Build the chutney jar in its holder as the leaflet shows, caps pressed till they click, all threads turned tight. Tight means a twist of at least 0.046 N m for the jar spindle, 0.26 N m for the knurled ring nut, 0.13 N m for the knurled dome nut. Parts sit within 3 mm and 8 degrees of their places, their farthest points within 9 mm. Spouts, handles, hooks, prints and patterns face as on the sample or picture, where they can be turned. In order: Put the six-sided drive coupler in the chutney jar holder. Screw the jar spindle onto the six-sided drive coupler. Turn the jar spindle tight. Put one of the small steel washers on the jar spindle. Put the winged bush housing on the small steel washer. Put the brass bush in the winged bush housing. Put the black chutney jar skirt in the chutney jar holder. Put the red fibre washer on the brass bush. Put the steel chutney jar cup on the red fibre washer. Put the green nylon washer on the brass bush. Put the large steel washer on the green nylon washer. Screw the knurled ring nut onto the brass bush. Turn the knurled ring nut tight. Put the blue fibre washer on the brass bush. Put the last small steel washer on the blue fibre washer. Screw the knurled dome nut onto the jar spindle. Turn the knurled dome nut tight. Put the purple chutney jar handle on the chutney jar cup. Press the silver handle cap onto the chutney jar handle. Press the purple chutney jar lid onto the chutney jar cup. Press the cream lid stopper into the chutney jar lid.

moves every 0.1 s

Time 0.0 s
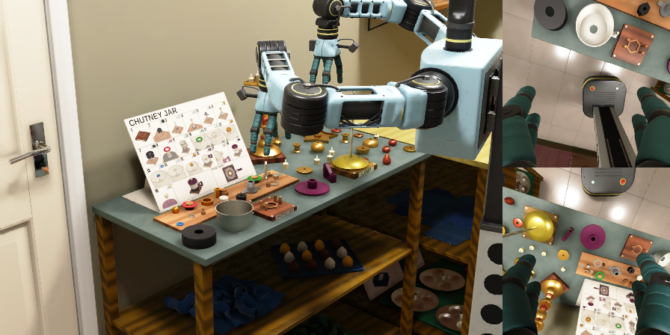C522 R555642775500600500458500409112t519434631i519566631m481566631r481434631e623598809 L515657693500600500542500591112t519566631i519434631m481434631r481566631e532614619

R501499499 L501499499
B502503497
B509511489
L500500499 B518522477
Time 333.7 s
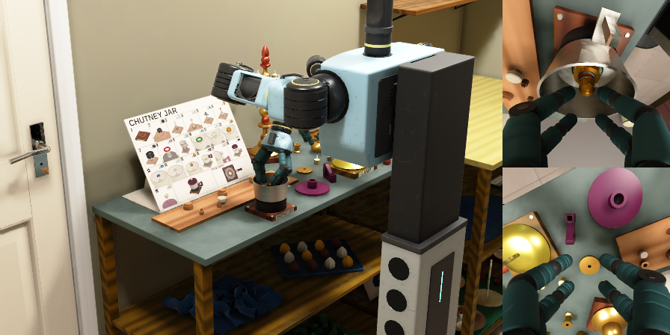C522 R549692798500600500410500457030t518477631i519523631m481523631r481477632e625641789 L514699731480587455592501461024t519520631i519480631m481481631r481519631e491622693

L506500497500419499500
L505500499500419500500
L505500501500419500500
L504499502500419500500
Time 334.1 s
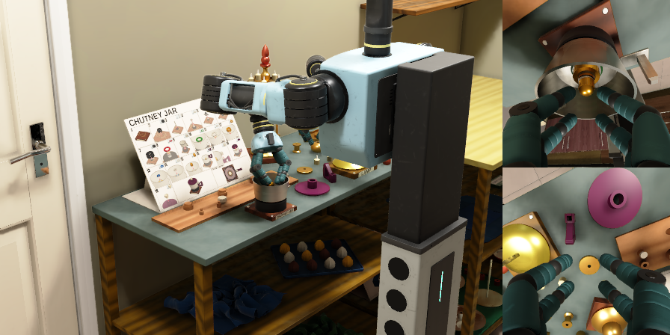C522 R549691798500600500410500457030t518477631i519523631m481523631r481477632e625641789 L516699731522587457588500547023t519520631i519480631m481481631r481519631e483626685

L504499503500419499500e463502451
L503499503500419499500e465497448
L502499504500419499500
L501499504501419499500
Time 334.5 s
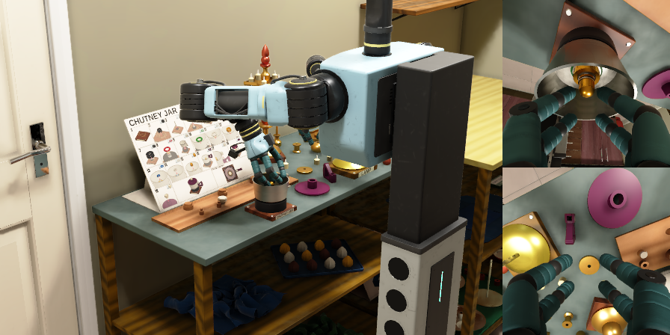C522 R549691798500600500410500457030t518477631i519523631m481523631r481477632e626640789 L518699734547588490520501598023t519520631i519480631m481481631r481520631e472626669

L500499504501419499500
L500498504502425498500
L500497503502436498500
L501497501502453497500e497479491
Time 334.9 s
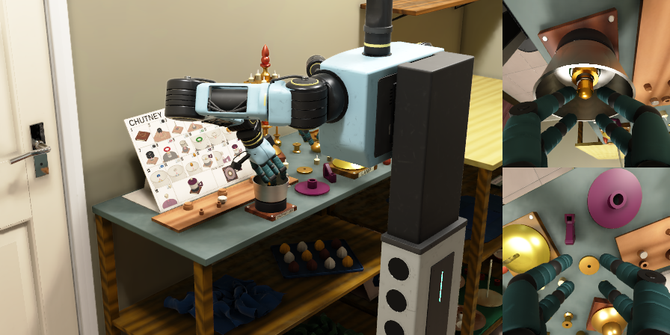C522 R549691798500600500410500457030t518477631i519523631m481523631r481477632e626640789 L517699736538588530440499580023t519520631i519480631m481481631r481520631e467619657

hold
L501499499500487498500
hold
hold
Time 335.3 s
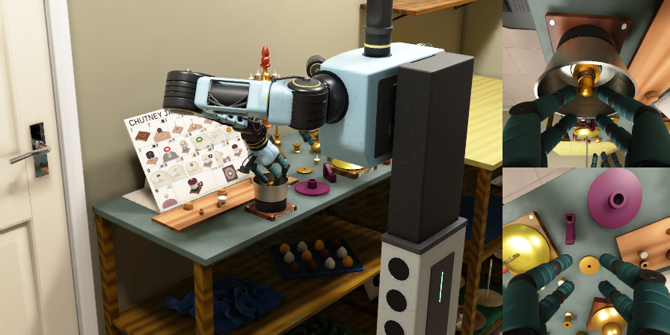C522 R549692798500600500410500457030t518477631i519523631m481523631r481477632e625641789 L517699737532587539423500564023t519520631i519480631m481481631r481520631e466616656

L501499499
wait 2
L500501499
L500503499
L500505499
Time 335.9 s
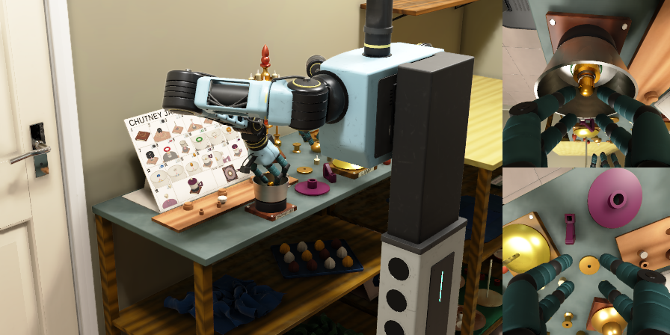C522 R549691798500600500410500457030t518477631i519523631m481523631r481477632e625641789 L517699737532587539423500563023t519520631i519480631m481481631r481520631e466616656

L501505499t500495500i500505500m500504500r500496500
hold
Lt500495500i500505500m500504500r500496500
Lt501500500i500505500m500504500r500496500
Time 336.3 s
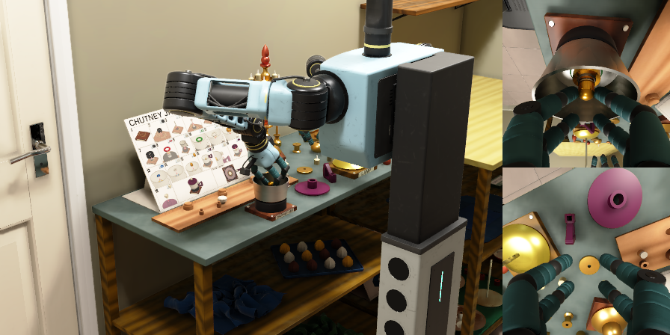C522 R549691798500600500410500457030t518477631i519523631m481523631r481477632e625641789 L517700737532587539423500563016t519516631i519484631m481484631r481516631e466617657

Lt500501500i500501500m500504500r500496500
Lm500504501r500496501
Li500499499m500504500r500496500
L500500499m500505500r500495500
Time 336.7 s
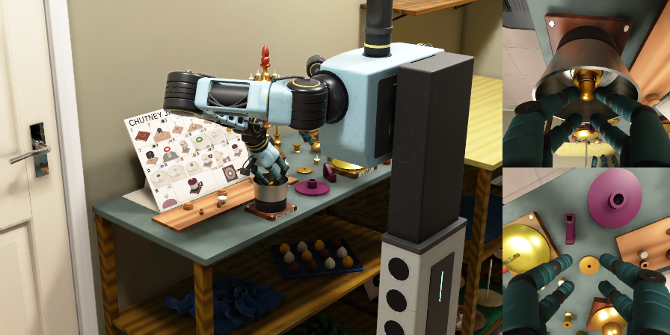C522 R549691798500600500410500457030t518477631i519523631m481523631r481477632e625641789 L517700737532587538423500563017t519517631i519484631m481489631r481512631e466617657

Lm500505500r500495500
Lt500499500m500505500r500495500
Lm500504500r500495500
Lt500488496i500517494m500516492r500485492
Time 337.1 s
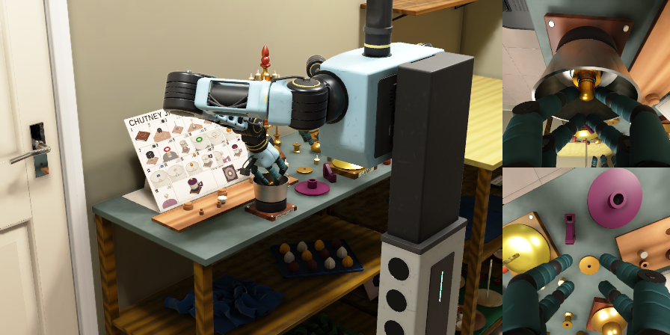C522 R549691798500600500410500457030t518477631i519523631m481523631r481477632e625641789 L517700737532587539423500563017t519517631i519484631m481493631r481507631e466617657

Lt500476488i500533481m500531478r500469478
Lt500469480i500543467m500540462r500460463
L500500498500501500500t500470481i500542468m500539464
L501500498500510501500t500471482i500543467m500539464
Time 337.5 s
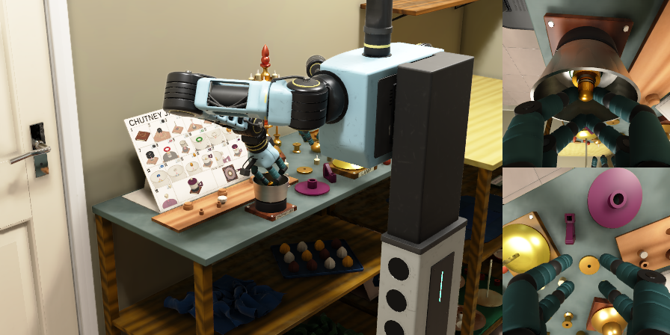C522 R549692798500600500410500457030t518477631i519523631m481523631r481477632e625641789 L517701737532587538423500564011t519513630i519486630m481496630r481505630e466617657

L501500497500523501500t500472483r500461465
L502500496500542501500
L502500495500558500500
L502500494500569499500
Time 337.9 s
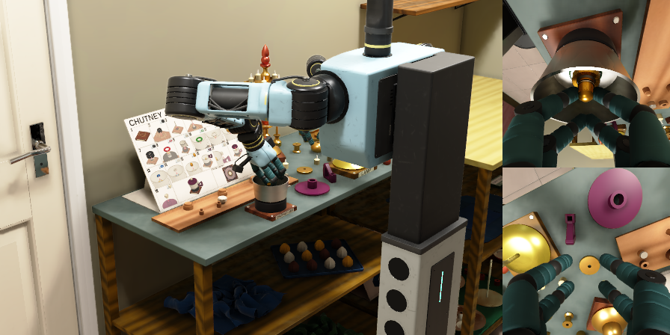C522 R549691798500600500410500457030t518477631i519523631m481523631r481477632e625641789 L518701736542588524450500587011t519513630i519486630m481496630r481505630e467621658

L502500494500575498500
L501500493500577498500
L500500493500578499500
L498500494500578499500
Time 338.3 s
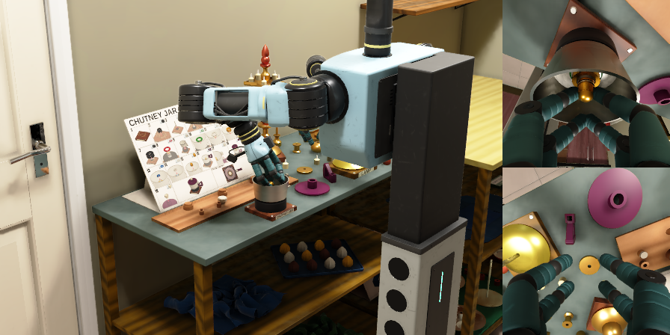C522 R549692798500600500410500457030t518477631i519523631m481523631r481477632e625641789 L518701733547587485529500596011t519513630i519486630m481496630r481505630e473627672

L497500494500578500500
L496500495499578500500e541497548
L495500496499577501500e539493541
L495500498499570501500
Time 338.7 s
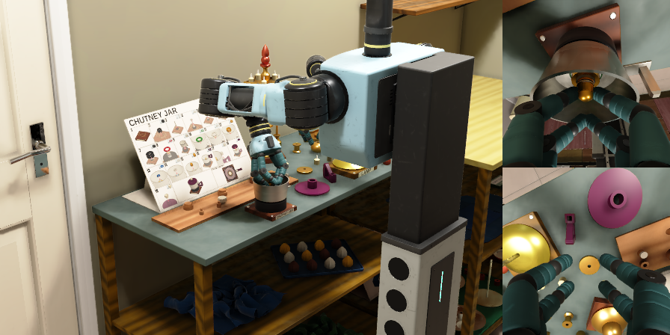C522 R549691798500600500410500457030t518477631i519523631m481523631r481477632e625641789 L517701731521587454591500541011t519513630i519486630m481496630r481505630e485627687

L495500499500562501500
L496500499500552501500
L497500500500544500500
L497500500500539500500
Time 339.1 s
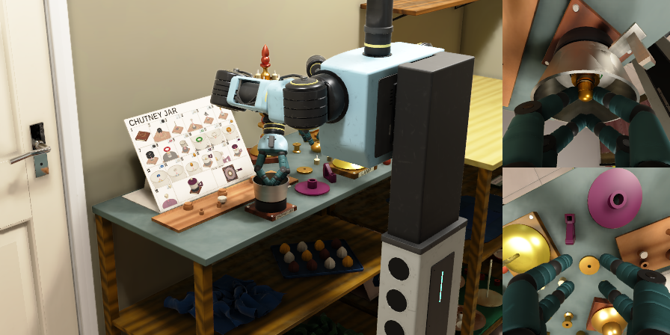C522 R549691798500600500410500457030t518477631i519523631m481523631r481477632e625641789 L514701731491586450598500481011t519513629i519486630m481496630r481505630e491624693

L498500501500536500500
L498500501501531500500
L499500501501525501500
L500500501501517500500
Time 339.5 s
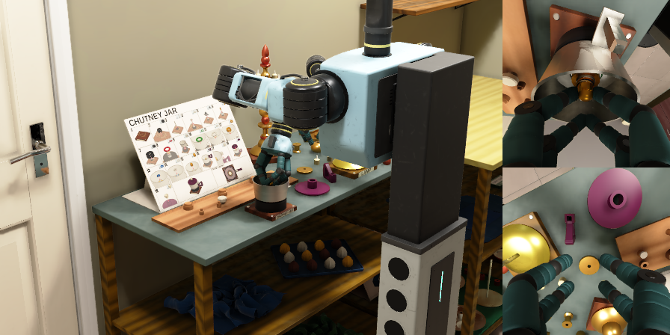C522 R549691798500600500410500457030t518477631i519523631m481523631r481477632e625641789 L513701731474586457586500449011t519513629i519486631m481496630r481505630e493622694

Lt499473484i500544465
hold
hold
hold
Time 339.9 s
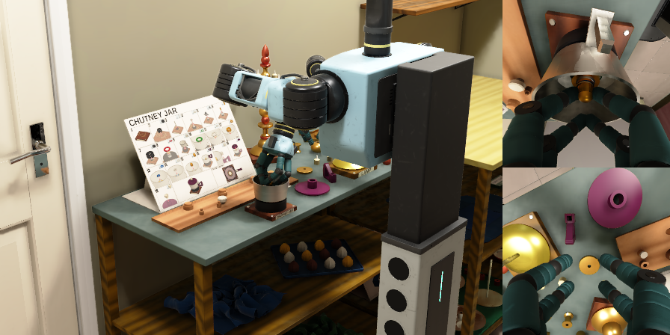C522 R549692798500600500410500457030t518477631i519523631m481523631r481477632e625641789 L513701732471586459581500442011t519512629i519486630m481496630r481505630e493622694

L500500500500509501500
L499500500500519501500
L499499501500531500500
L498499501501538500500
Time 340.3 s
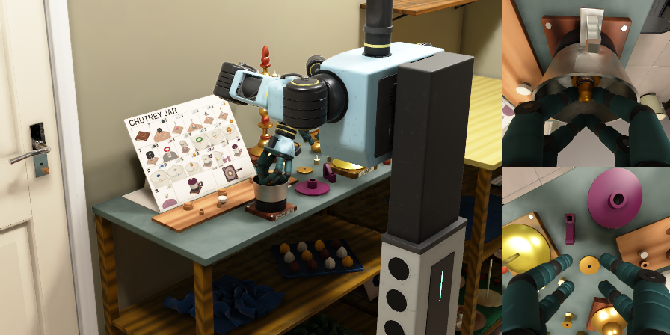C522 R549691798500600500410500457030t518477631i519523631m481523631r481477632e625641789 L513701732465586463572500430011t519512629i519486630m481496630r481505630e493621695

L499499502501543500500
L499499502500545500500
L499500503500546500500
L498500502500545500500
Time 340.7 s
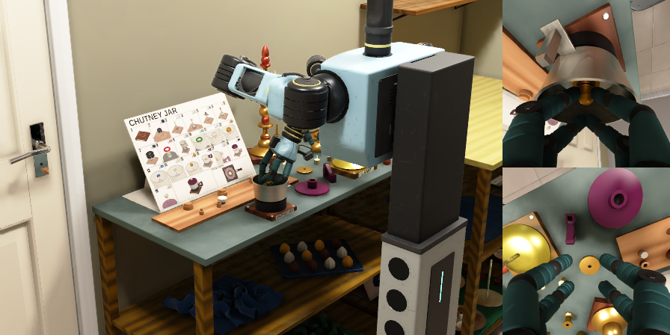C522 R550692798500600500410500457030t518477631i519523631m481523631r481477632e625641789 L513701734452587484531500405001t519509628i519492628m481496630r481505630e492616694

L496501500500541500500t500477487i501537469
L496500500500535501500t500476485i500535472
L496501500500523501500
hold
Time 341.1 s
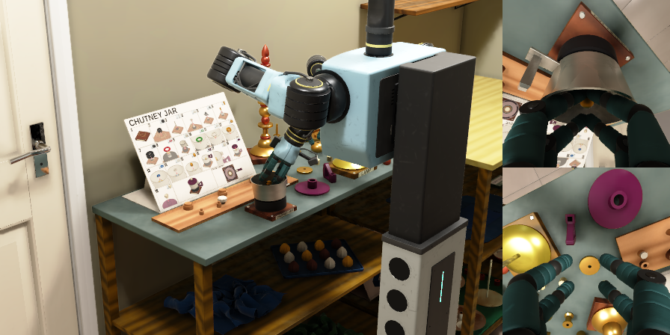C522 R550691798500600500410500457030t518477631i519523631m481523631r481477632e625641789 L513701734451587504492500400000t520508627i519493628m481496630r481505630e490611692

L496501500500505501500
hold
L495501499
hold
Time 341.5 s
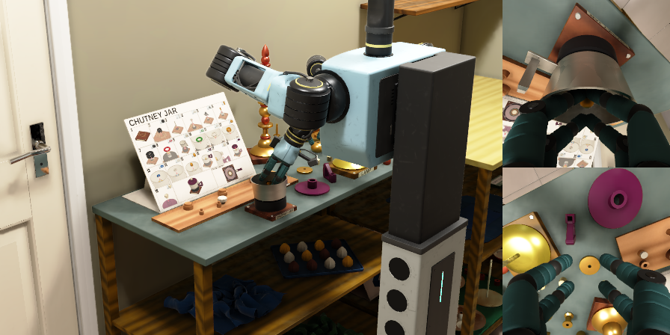C522 R550691798500600500410500457030t518477631i519523631m481523631r481477632e625641789 L513701735451587507487500401000t520507627i519493628m481496630r481505630e489611691

L499500499500500500500
hold
hold
hold
L500499499500500500500
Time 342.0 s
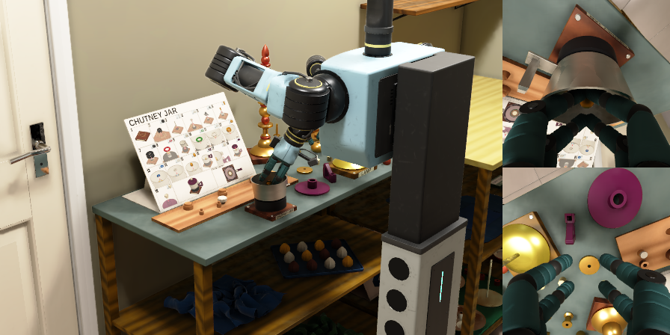C522 R549691798500600500410500457030t518477631i519523631m481523631r481477632e625641789 L513701735452587506487500401000t520507627i519493628m481496630r481505630e489611691

hold
Lm500538464r500462465
L498500498t498482489i500532473m500538465r500463465
Lt499483488i500531473m500537465
L500500499500500500500m500536465r500464465
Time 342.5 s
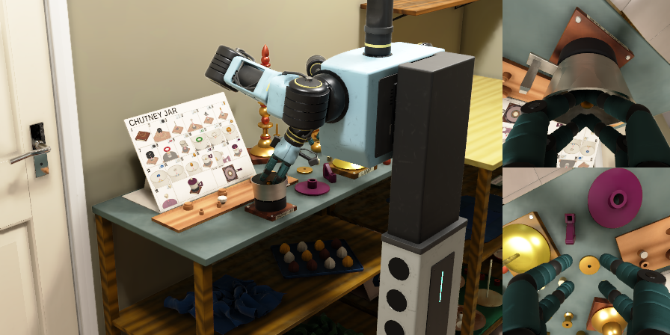C522 R549691798500600500410500457030t518477631i519523631m481523631r481477632e625641789 L514701735452588507486500401000t520504626i519495627m481496630r481505630e489611691

Lt499484488i500530473r500465465
Lt499485488i500529473m500535465
Lt499486489i500528474m500534466r500467467
L499499498i500527475m500533467
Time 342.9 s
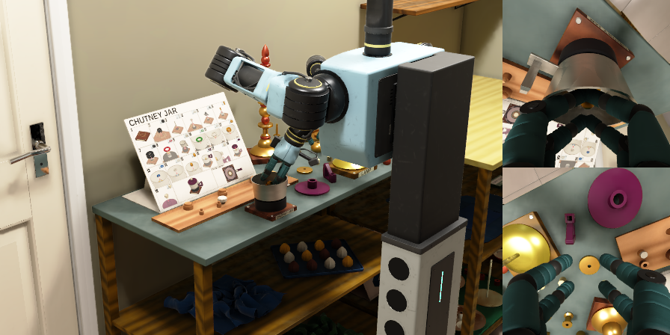C522 R549691798500600500410500457030t518477631i519523631m481523631r481477632e625641789 L514701735453588506486500401000t519505624i519496626m481496628r481505628e489611691

L497499498500499501500t500491493i500521482m500527475r500473475
L493500498500499503500t500504501i500503497m500506493r500493493
L492500499t500518506i500483505m500483503r500517503
L493501499501499503500t500520507i500477507m500478505r500523505
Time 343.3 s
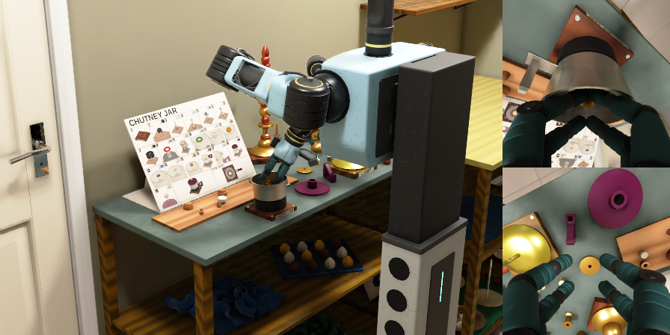C522 R550691798500600500410499457030t518477631i519523631m481523631r481477632e625641789 L513700735451587506487500401010t519515628i519490627m481489627r481511627e489611691

Li500477508r500520505
Lt500505502m500490502r500510502
Lt499499501i500498501m500498501r500502501
Lt499497499i500510497m500506498r500495498
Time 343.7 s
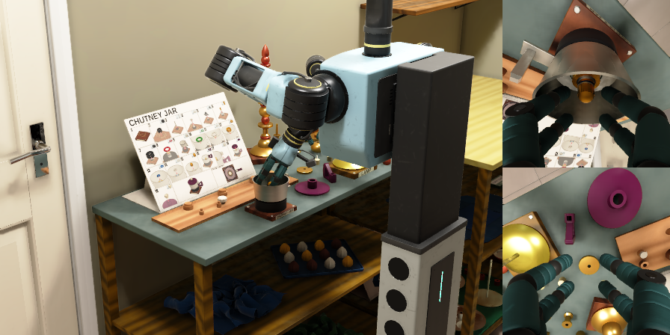C522 R549691798500600500410500457030t518477631i519523631m481523631r481477632e625641789 L512701735450586506487500401034t519524631i519475632m481476631r481524631e489611692

Lt500484493i500530486m500526488r500475489
Lt500473486i500543472m500541474r500460475
Lt500476488i500536476m500535477r500465478
Lt500483493i500527485m500517491r500482491
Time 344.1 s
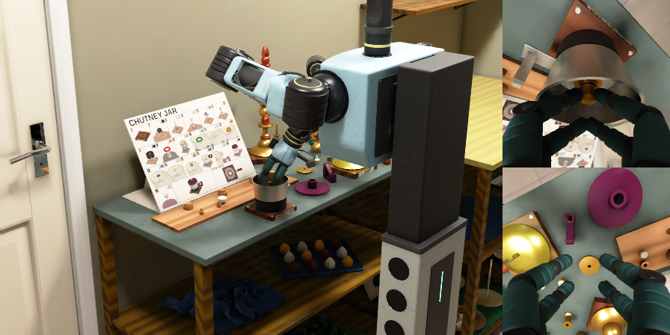C522 R549692798500600500410500457030t518477631i519523631m481523631r481477632e625641789 L512701735450586506487500401010t519515627i519489627m481496623r481506623e490611692

Lt500489497i500519492m500510497r500490497
Lt500494500i500510497m500502501r500497501
Lt500500502i500502500m500494504r500505504
L499499498t500503502i500499501m500491504r500508504
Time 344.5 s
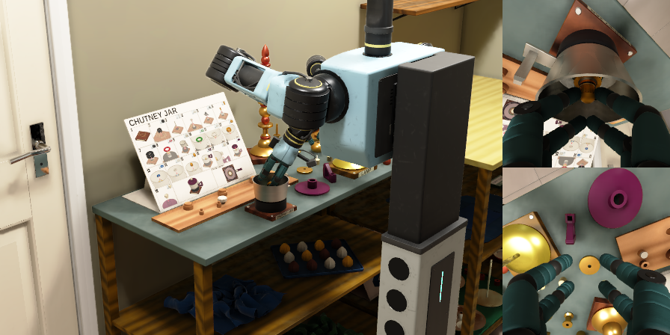C522 R549692798500600500410500457030t518477631i519523631m481523631r481477632e625641789 L512701735450586506487500401014t519517629i519487629m481492627r481508627e490611692

L499499498r500508503
hold
Lt500502501i500494501m500492502r500507502
Li500494502m500494503
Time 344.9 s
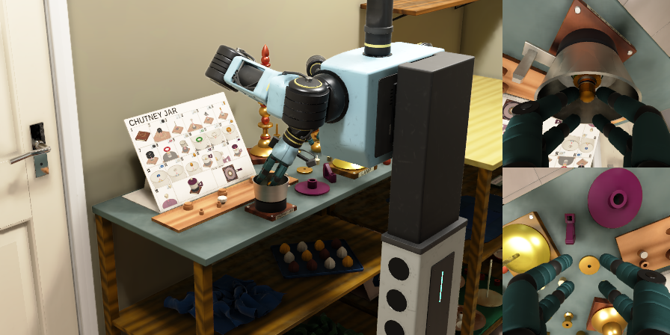C522 R549692798500600500410500457030t518477631i519523631m481523631r481477632e625641789 L512701735450586506487500401020t519519630i519483630m481484630r481517630e489611692

Li500494502m500495502
Li500497501r500502501
L501499499i500499500
L500497499i500501499
L500496499500496500500
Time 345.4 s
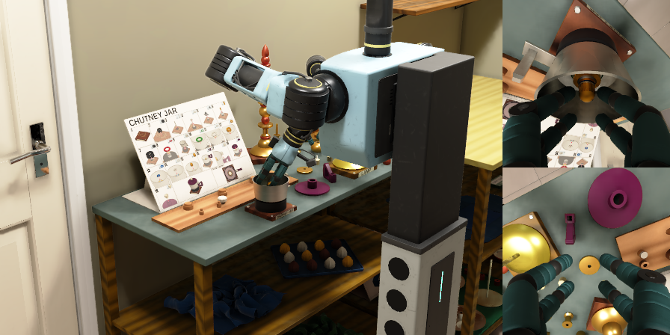C522 R549692798500600500410500457030t518477631i519523631m481523631r481477632e625641789 L512700735450586506487500401024t519520631i519480631m481481631r481520631e489611692

L500495498500484500500
L500497496500468500500
L501498495500450500500
L502499494500437500500
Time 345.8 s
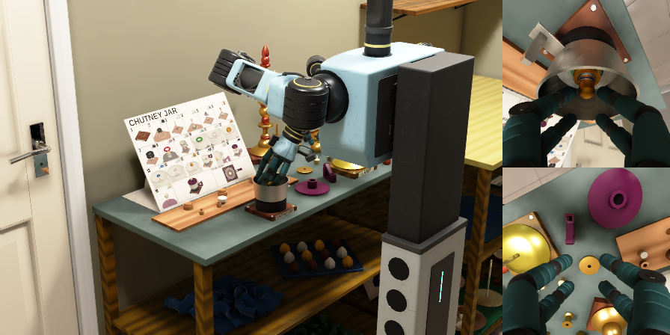C522 R549691798500600500410500457030t518477631i519523631m481523631r481477632e625641789 L512699734451586488523500403023t519520631i519481631m481481631r481520631e491613693

L503499494500428500500
L504500494500428500500
L503500495500437500500
L503500496500452500500
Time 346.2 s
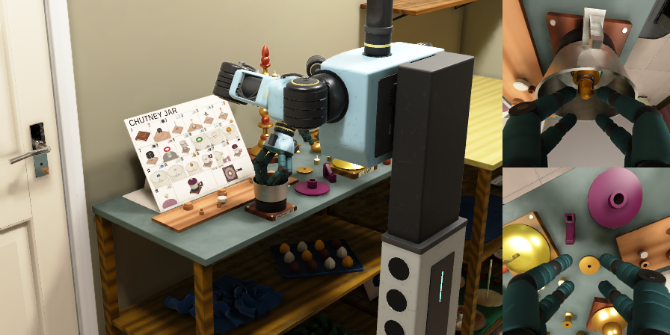C522 R549692798500600500410500457030t518477631i519523631m481523631r481477632e625641789 L513700732472586458584500445023t519520631i519481631m481481631r481520631e493621694

L502499497500471500500
hold
L500499498
hold
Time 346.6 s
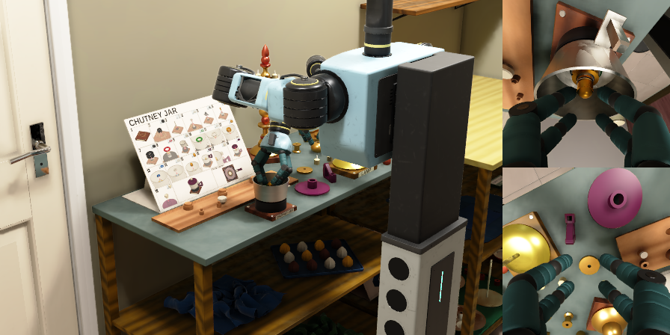C522 R549692798500600500410500457030t518477631i519523631m481523631r481477632e625641789 L514699731481586453592500461023t519520631i519481631m481481631r481520631e492623694

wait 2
L499501498
L499503498
L499504498
L499504498t500496500i500504500m500505500r500495500
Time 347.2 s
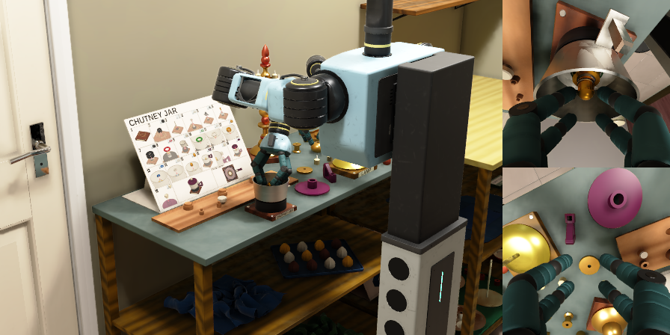C522 R549692798500600500410500457030t518477631i519523631m481523631r481477632e625641789 L514700731481586453592500461023t519520631i519481631m481481631r481519631e492623694

hold
Lt500496500m500505500r500495500
Lt500496500i500504500m500505500r500495500
Lt499500500i500499500m500505500r500495500
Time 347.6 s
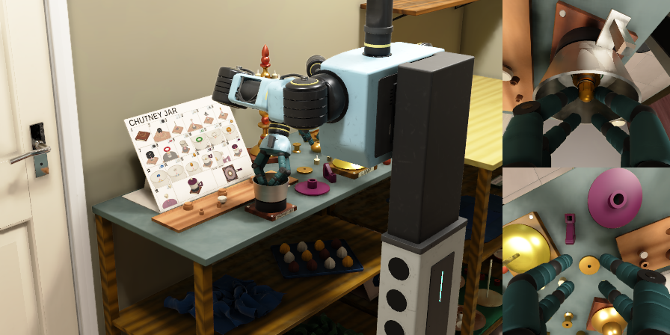C522 R549692798500600500410500457030t518477631i519523631m481523631r481477632e625641789 L513701731481586453592500461016t519516631i519484631m481487631r481513631e492623694

Lt500501500m500505500r500495500
Li500499500m500505500r500495500
Lm500505500r500495500
Lm500505500r500495500
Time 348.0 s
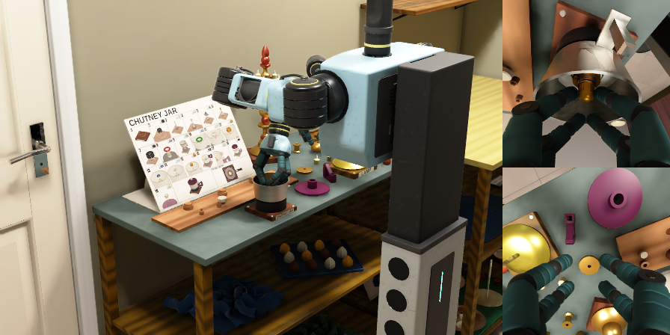C522 R549692798500600500410500457030t518477631i519523631m481523631r481477632e625641789 L513701731481586453592500461018t519517631i519483631m481492631r481508631e492623694

Lt500494498i500509497m500508496r500491496
Lt500481492i500527487m500525484r500475484
Lt500499500i500501500m500502499r500497499
Lt500488495i500518492m500519490r500480490
Lt500477487i500534479m500534475r500466475
Lt500470481i500542468m500541463r500459462
